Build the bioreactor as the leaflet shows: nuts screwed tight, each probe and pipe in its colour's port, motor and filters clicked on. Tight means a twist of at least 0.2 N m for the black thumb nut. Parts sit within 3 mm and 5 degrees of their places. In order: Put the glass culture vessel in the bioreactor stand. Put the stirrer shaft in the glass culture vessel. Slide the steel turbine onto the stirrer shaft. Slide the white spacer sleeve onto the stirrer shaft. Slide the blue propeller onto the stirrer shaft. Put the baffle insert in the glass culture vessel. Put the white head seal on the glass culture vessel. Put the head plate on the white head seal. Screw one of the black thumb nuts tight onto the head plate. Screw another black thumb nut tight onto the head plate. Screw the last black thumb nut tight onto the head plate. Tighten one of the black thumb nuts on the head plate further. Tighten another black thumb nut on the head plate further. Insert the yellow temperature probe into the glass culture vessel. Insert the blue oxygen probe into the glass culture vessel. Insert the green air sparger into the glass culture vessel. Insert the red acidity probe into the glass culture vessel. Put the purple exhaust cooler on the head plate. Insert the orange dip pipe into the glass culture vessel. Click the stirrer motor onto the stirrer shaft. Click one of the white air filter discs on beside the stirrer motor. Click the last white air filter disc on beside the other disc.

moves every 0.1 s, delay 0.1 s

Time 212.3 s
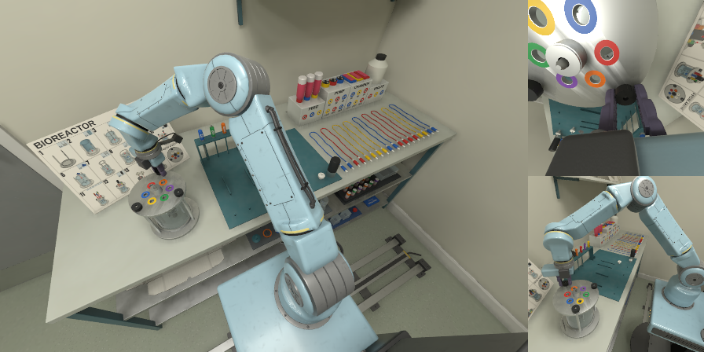C551 R417632360501600499417501556024e489546343

R495500497500554500500e490495487
R494500498500553500500e489496487
R494500499500554500500e489497488
R494500500500554500500e489498488
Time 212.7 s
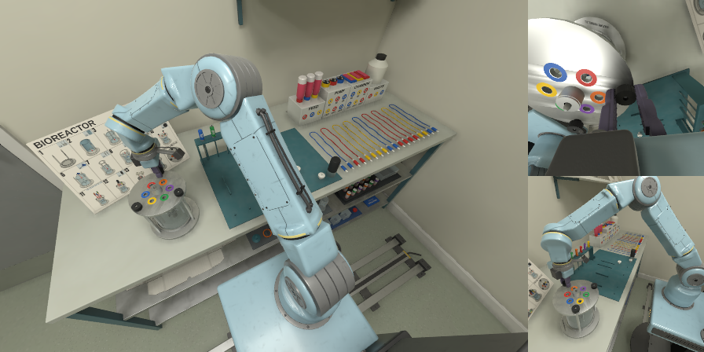C551 R415631359501600499483501599024e485544337

R494500501500555499500e488498488
R495500502500555499500e488499488
R495500503500556500500e489499488
R496500504500557500500e489500489
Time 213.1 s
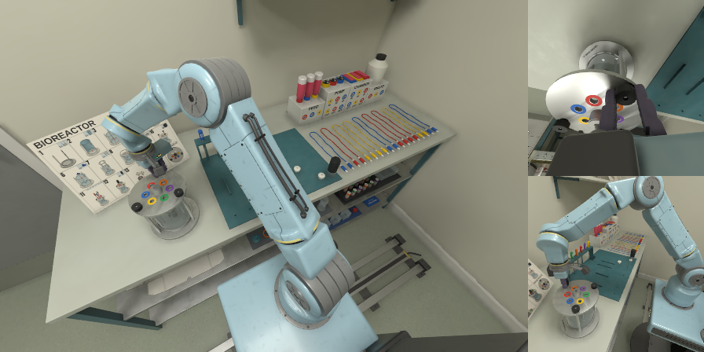C551 R413632359501600499561500579024e480543332

R497500504500557499500e489500489
R499500505500556499500
R500500505500556499500
R501500504500556499500
